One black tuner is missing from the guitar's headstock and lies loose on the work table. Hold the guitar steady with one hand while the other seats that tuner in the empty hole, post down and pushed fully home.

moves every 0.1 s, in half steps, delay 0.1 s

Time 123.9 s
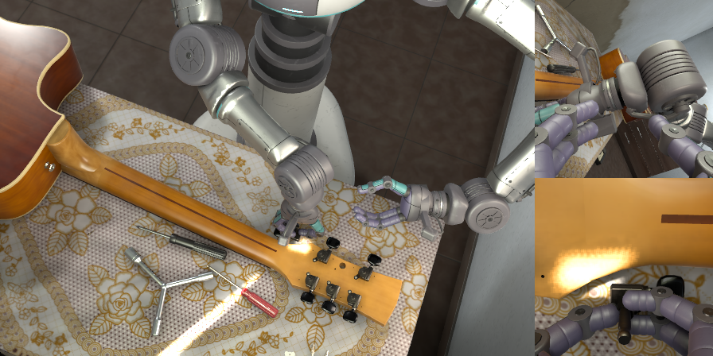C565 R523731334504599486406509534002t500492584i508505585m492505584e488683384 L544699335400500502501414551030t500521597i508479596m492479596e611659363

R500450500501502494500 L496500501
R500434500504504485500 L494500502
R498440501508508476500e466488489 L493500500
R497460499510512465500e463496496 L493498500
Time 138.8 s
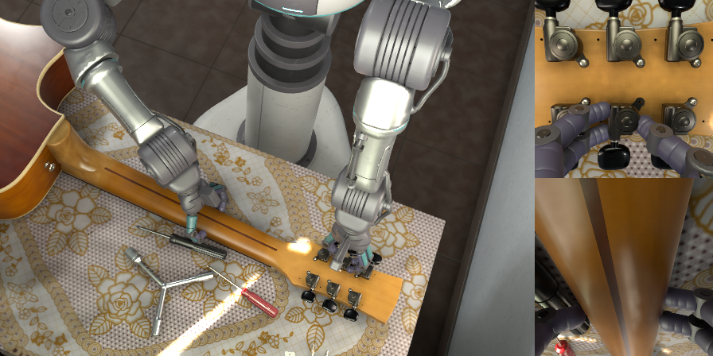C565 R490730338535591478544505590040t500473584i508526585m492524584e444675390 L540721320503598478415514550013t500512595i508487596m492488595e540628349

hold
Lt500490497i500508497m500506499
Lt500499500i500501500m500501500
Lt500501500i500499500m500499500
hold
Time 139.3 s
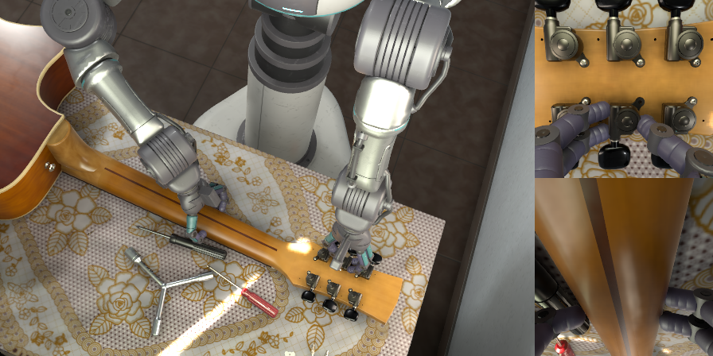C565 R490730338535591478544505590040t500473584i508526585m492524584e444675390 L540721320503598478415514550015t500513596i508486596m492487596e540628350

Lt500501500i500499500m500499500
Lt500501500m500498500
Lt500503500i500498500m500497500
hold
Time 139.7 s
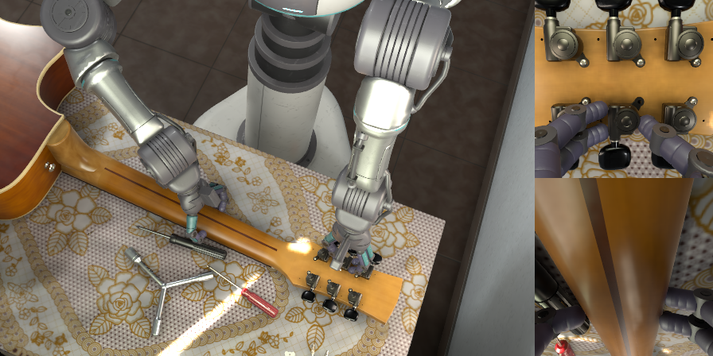C565 R490730338535591478544505590040t500473584i508526585m492524584e444675390 L540721320503598478415514550017t500514595i508485596m492486595e540628350

Li500499500m500497501
Lt500503500
Li500501500m500496501
hold
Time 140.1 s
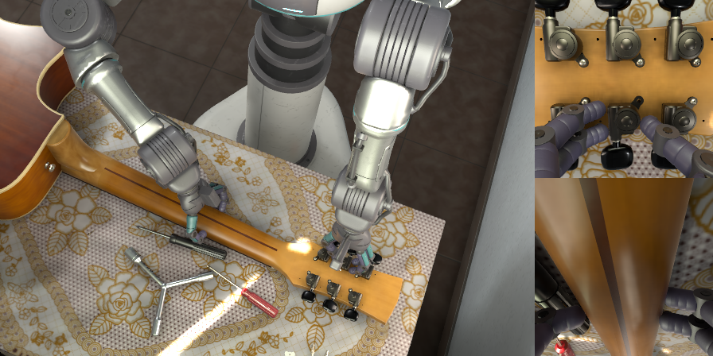C565 R490730338535591478544505590040t500473584i508526585m492524584e444675390 L540722320504598478415514550020t500516595i508484596m492486595e540628350

L500494500t500502501
L500482500
L501464502t500500501
L507448503t500500501i500499500m500500501
R500500500 L512444504t500501500
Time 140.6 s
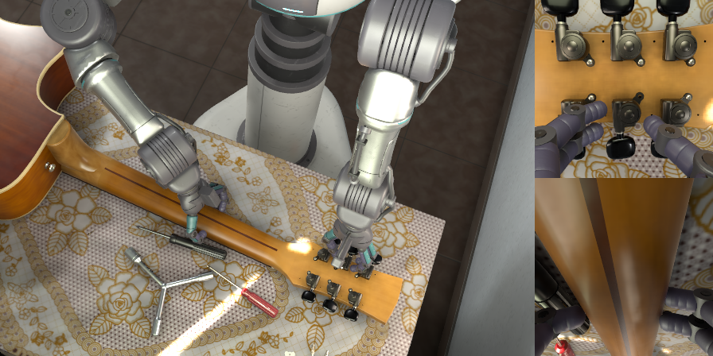C565 R490730338535591478544505590040t500473584i508526585m492524584e444675390 L540717320503598478415514551023t500518596i508485596m492483596e541624351

L519448504t500501500
L521456503i500499500
L518464502
L512476504m500499500
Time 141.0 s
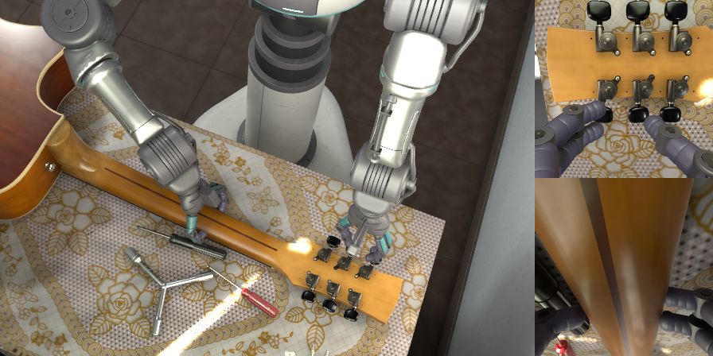C565 R490730338535591478544505590040t500473584i508526585m492524584e444675390 L544706321503598478415514551024t500518596i508484596m492483597e546615355

Rm500492498 L506488501
hold
L500500500
hold
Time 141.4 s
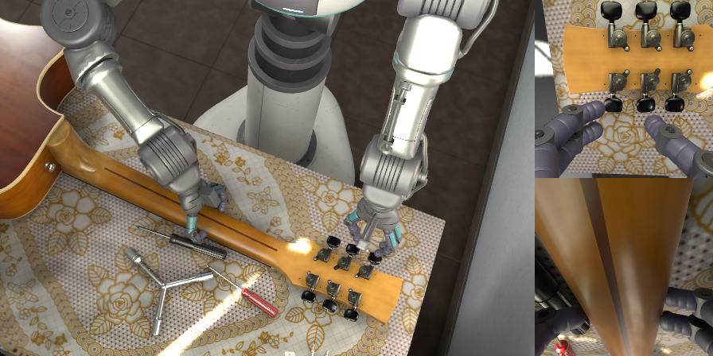C565 R490730338535591478544505590040t500473584i508526585m492524584e444675390 L546703321503598478415514551024t500518596i508483596m492482597e548612357

Rt500506498i500496499m500496499
Rt500499500i500499500m500499500
Ri500501500m500501500
Rt500499500
Rt500499500i500501500m500502500
Rt500498500m500502500
Rt500496501i500503502m500504501
Rm500503501
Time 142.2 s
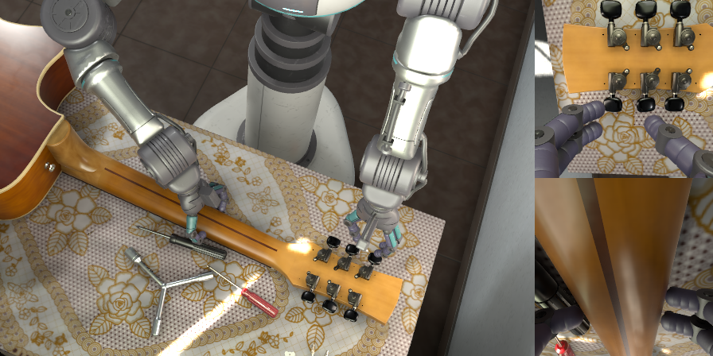C565 R490730338535591478544505590043t500472584i508527585m492525584e444675390 L546703321503598478415514551024t500518596i508483596m492482597e548612357

Rm500503501
Rm500502501
Rt500500499
hold
R497492502
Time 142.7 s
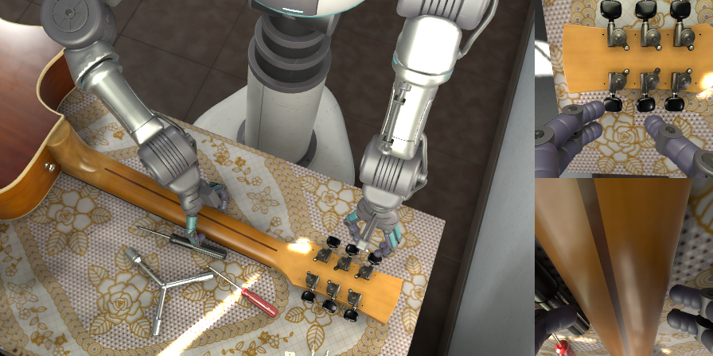C565 R490730338535591478544505590050t500469585i508530587m492529586e444675390 L546703321503598478415514551024t500518596i508483596m492482597e548612357

R493480504t500501500
R491466511
R486452519
R486446522
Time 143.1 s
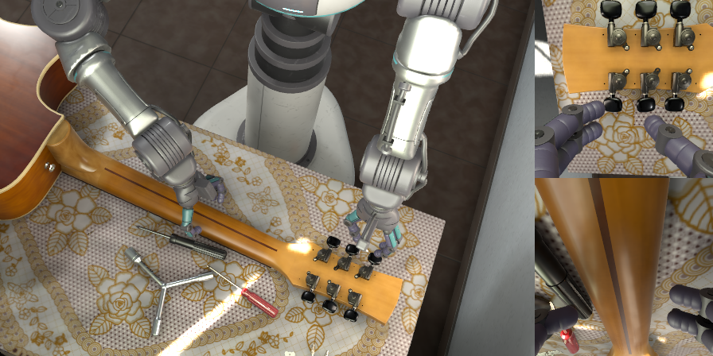C565 R488724339535591478544505590049t500469585i508530587m492529586e441673391 L546703321503598478415514551024t500518596i508483596m492482597e548612357

R489448524
R493456522
R495464518
R496476512
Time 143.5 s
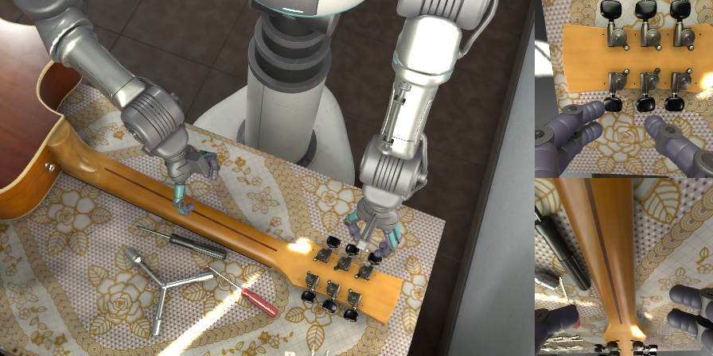C565 R486714344535591478544505590049t500469585i508530587m492529586e435667395 L546703321503598478415514551024t500518596i508483596m492482597e548612357

R497490507
hold
hold
hold
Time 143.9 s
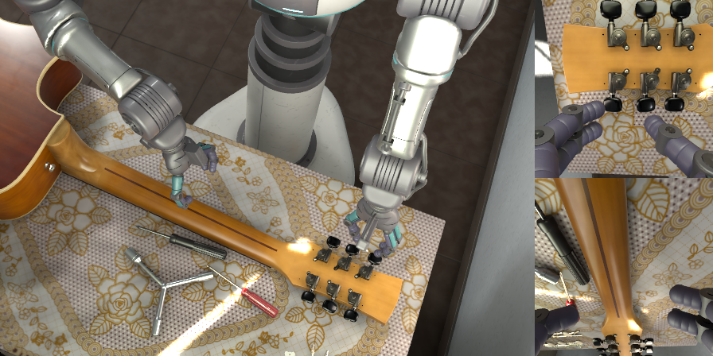C565 R485712345535591478544505590049t500469585i508530587m492529586e434665396 L546703321503598478415514551024t500518596i508483596m492482597e548612357

hold
hold
hold
hold
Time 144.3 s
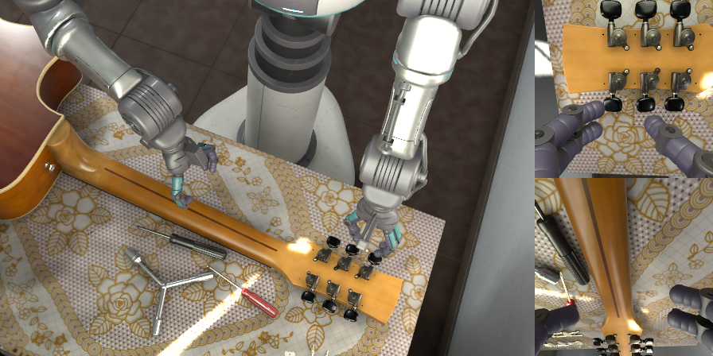C565 R485712345535591478544505590049t500469585i508530587m492529586e434665396 L545703321503598478415514551024t500518596i508483596m492482597e548612357

hold
hold
hold
hold
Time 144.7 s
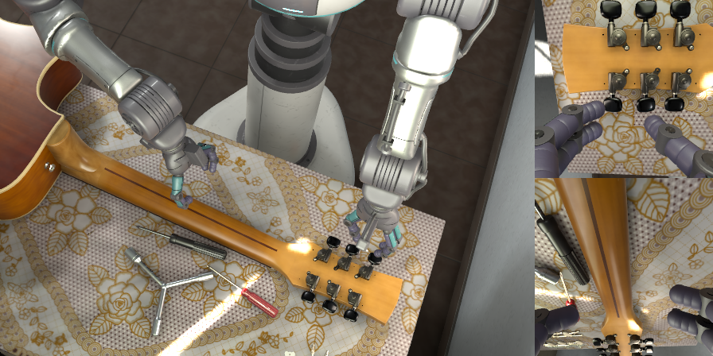C565 R485712345535591478544505590049t500469585i508530587m492529586e434665396 L545703321503598478415514551024t500518596i508483596m492482597e548612357

done
